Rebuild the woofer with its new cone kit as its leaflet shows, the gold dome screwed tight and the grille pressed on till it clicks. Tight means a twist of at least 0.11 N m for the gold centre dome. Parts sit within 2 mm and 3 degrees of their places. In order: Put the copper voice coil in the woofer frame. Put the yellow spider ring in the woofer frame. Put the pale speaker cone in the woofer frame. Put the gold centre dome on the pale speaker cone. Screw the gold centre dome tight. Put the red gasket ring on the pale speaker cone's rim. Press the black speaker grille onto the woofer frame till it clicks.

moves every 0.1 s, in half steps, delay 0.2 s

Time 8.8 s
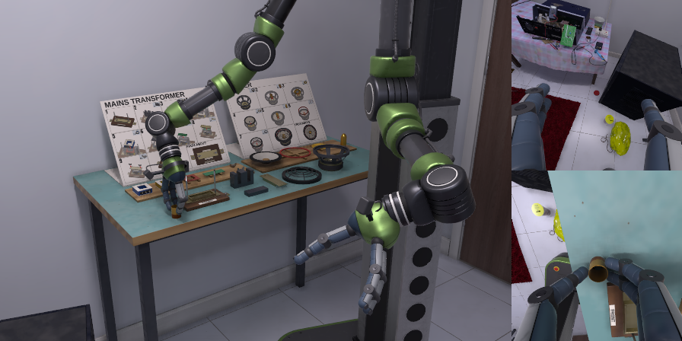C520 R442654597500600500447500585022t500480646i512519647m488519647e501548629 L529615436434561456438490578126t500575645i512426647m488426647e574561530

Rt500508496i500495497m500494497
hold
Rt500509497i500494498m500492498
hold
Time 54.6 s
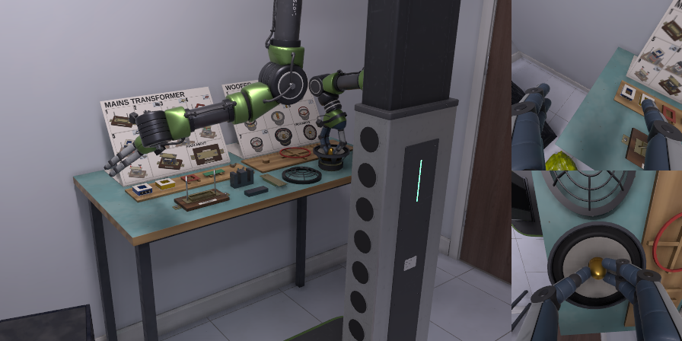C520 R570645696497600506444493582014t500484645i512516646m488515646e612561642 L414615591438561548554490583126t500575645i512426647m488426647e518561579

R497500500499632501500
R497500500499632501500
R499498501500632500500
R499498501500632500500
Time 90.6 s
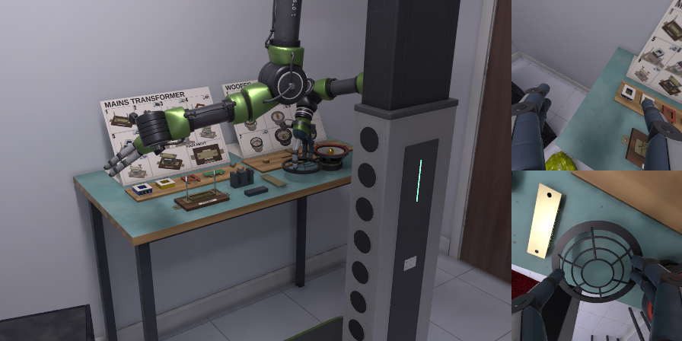C520 R541644674500600501546499589094t500444645i512555647m488555647e614561639 L414615591438561548554490583126t500575645i512426647m488426647e518561579

R585476570
R597500578501500499500
R597508578
R588510569
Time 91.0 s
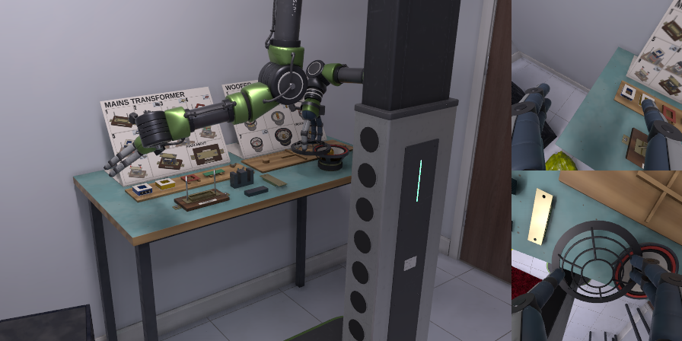C520 R551633682500600500546500589094t500444645i512555647m488555647e618561636 L414615591438561548554490583126t500575645i512426647m488426647e518561579

R572510557
R546510536
R522510517
R507508504
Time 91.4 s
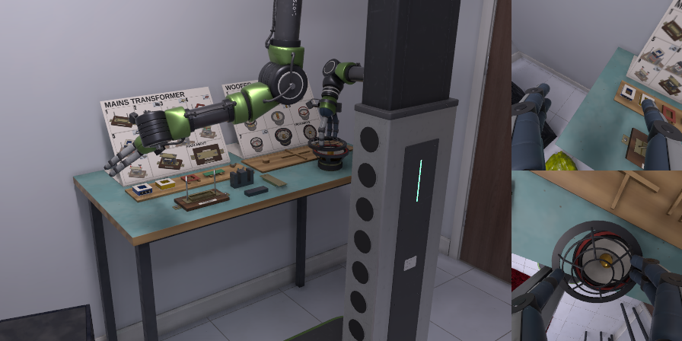C520 R566634694500600501546500589094t500444645i512555647m488555647e616561636 L414615591438561548554490583126t500575645i512426647m488426647e518561579

hold
R501502499
R501502499
hold
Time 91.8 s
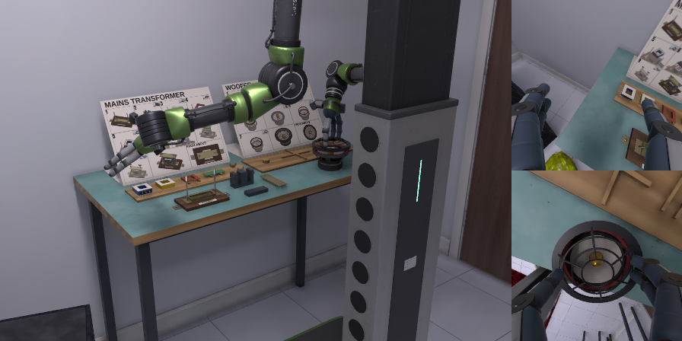C520 R569636696500600501546499589094t500444645i512555647m488555647e616561637 L414615591438561548554490583126t500575645i512426647m488426647e518561579

hold
hold
R503508497
R503516497
R503518497
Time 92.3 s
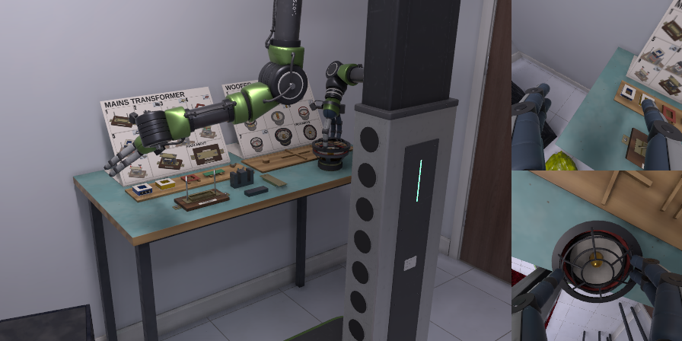C520 R569636696501600501546499589094t500444645i512555647m488555647e616561637 L414615591438561548554490583126t500575645i512426647m488426647e518561579

R501516499
R501514499
R501512499
R501512499
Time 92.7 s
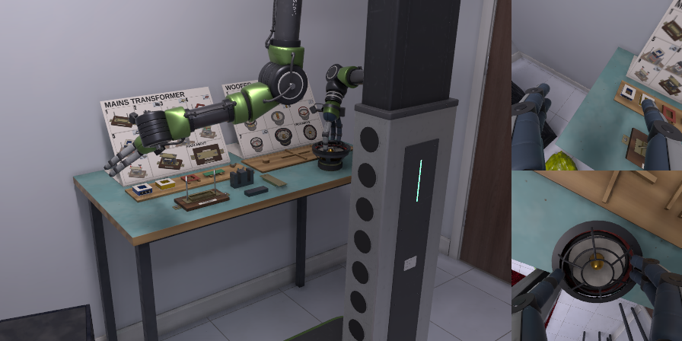C520 R569639696501600501546499589094t500444645i512555647m488555647e615561637 L414615591438561548554490583126t500575645i512426647m488426647e518561579

R501510499
R503510500
R503508500
R503504500500500500500
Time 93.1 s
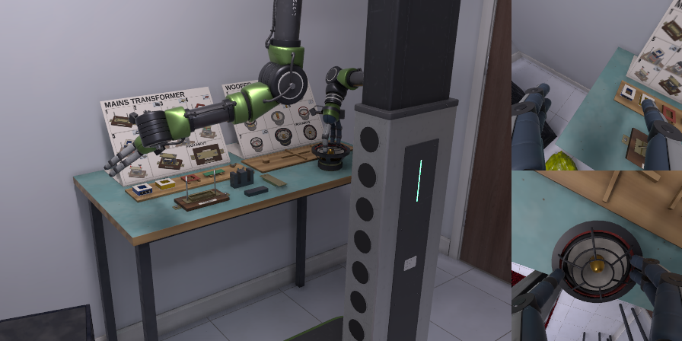C520 R569641696500600501546499589094t500444645i512555647m488555647e615561638 L414615591438561548554490583126t500575645i512426647m488426647e518561579

R503500500
R503498500
R503494500
hold
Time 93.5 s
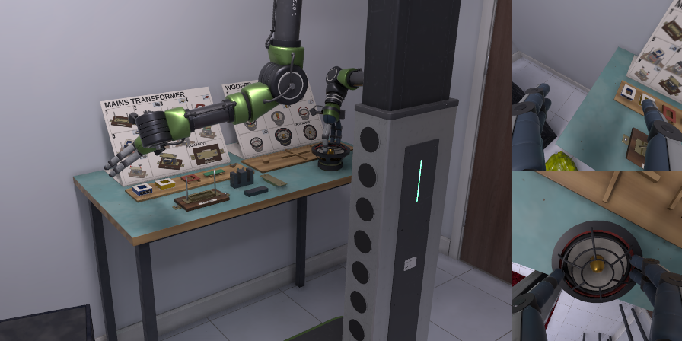C520 R569641696500600501546499589094t500444645i512555647m488555647e615561638 L414615591438561548554490583126t500575645i512426647m488426647e518561579

R501492499
R501494499
hold
hold
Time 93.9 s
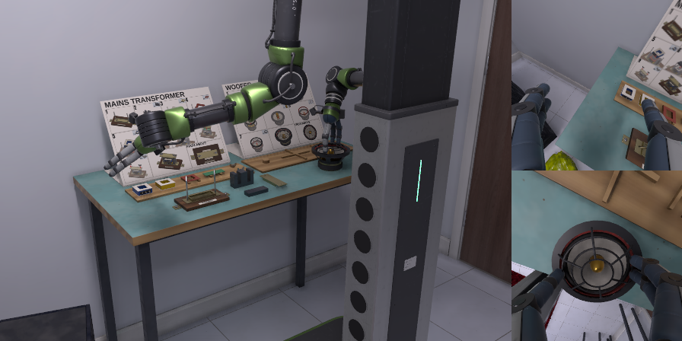C520 R569640696500600501546499589094t500444645i512555647m488555647e615561638 L414615591438561548554490583126t500575645i512426647m488426647e518561579

hold
hold
R504504498t500509500i500494500m500492500
R504502498t500502500i500499500m500498500
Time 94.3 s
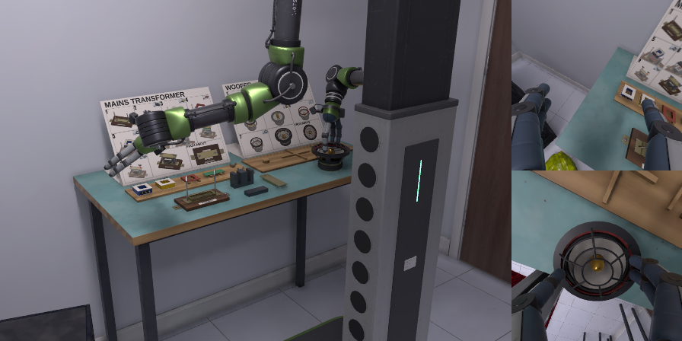C520 R569639696500600501546499589092t500445646i512554647m488555647e615561638 L414615591438561548554490583126t500575645i512426647m488426647e518561579

R504486498503504503500t500498500i500502500m500502500
R504460498507512504500t500497500i500503500m500503500
R510428501512520508500t500496500i500504500m500504500
R517406505516526509500t500489500i500511500m500511500
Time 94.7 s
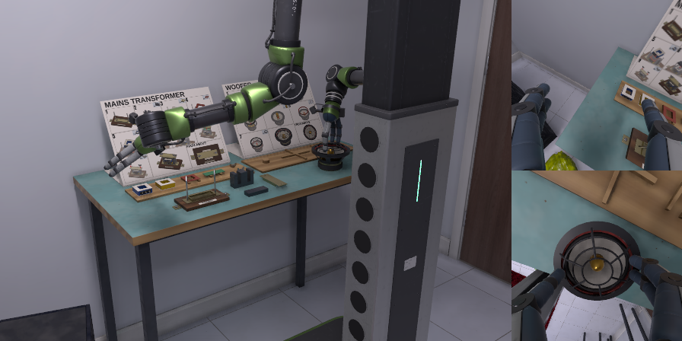C520 R569639696500600501546499589092t500445645i512554647m488554647e616561637 L414615591438561548554490583126t500575645i512426647m488426647e518561579

R533400514519530512500t500488500i500511500m500511500
R549404529520532510500
R569422543520534510500
R582442553520534510500i500502500
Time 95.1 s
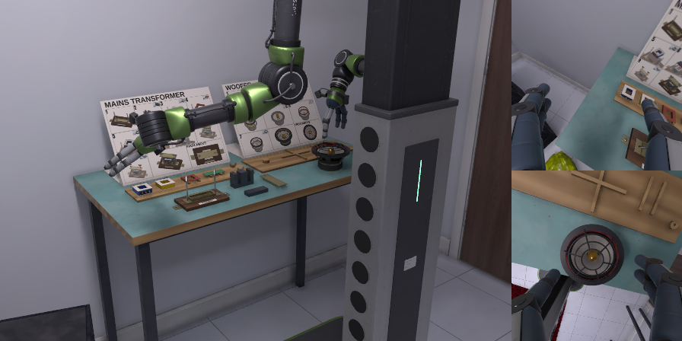C520 R571624698495599511559494580112t500435646i512564647m488564647e620560628 L414614591438561548554490583126t500575645i512426647m488426647e518561579

R591462558520532510500
R589474560520530510500
R576484550517526508500
R557490536512520505500
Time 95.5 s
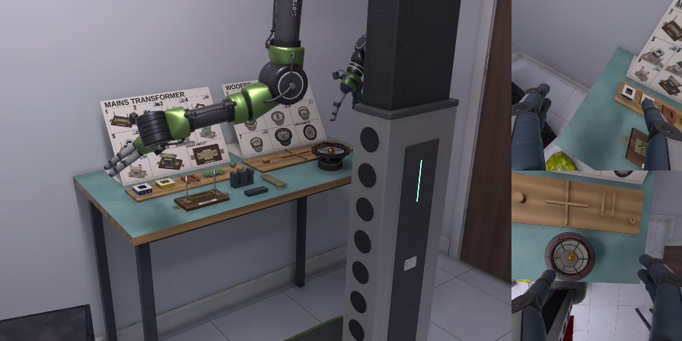C520 R585612706492597524575490566120t500431645i512568647m488567647e618559620 L414615591438561548554490583126t500575645i512426647m488426647e518561579

R533496520
hold
hold
hold
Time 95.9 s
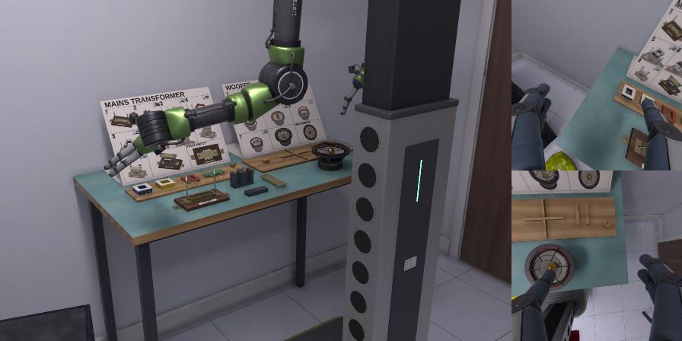C520 R596610714491594533583489554120t500431645i512568647m488567647e614559619 L414614591438561548554490583126t500575645i512426647m488426647e518561579

hold
hold
hold
hold
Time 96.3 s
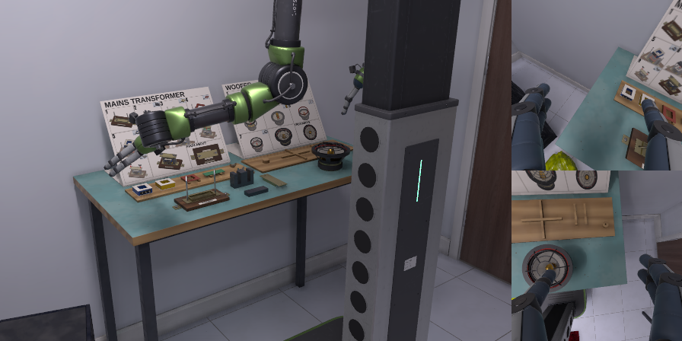C520 R596610714492594533583488554120t500431645i512568647m488567647e614559619 L414615591438561548554490583126t500575645i512426647m488426647e518561579

hold
hold
hold
hold
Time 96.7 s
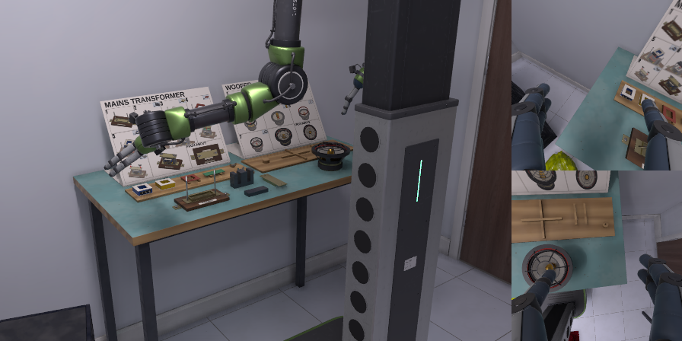C520 R596610714492594533583488554120t500431645i512568647m488567647e614559619 L414615591438561548554490583126t500575645i512426647m488426647e518561579

done
